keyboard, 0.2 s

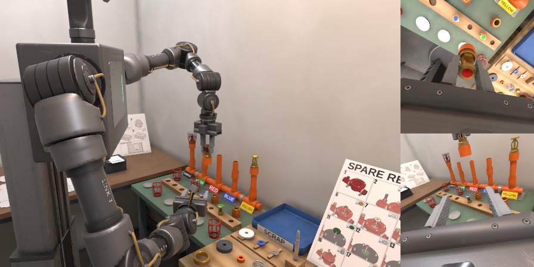R -12 483 965, 20 0 98, 98 0 -20, 66. L 32 371 1144, 0 100 -1, 83 0 -56, 28. Base. Camera 668, 0 25 97, 100 -1 0

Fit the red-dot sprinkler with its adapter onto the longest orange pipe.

R> a2 s8 L> d13 r1 w46 q7 x28
